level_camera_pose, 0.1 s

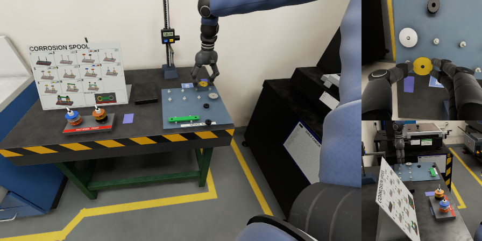R 123 461 782, 0 100 1, -99 0 -16, 40, tips 0 -31 176, 15 31 178, -15 31 178. Base. Camera 530, 0 69 72, 100 0 0
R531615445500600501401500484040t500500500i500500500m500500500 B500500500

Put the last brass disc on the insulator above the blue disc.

R518612441500600500401500484025t500510498i500492498m500492498
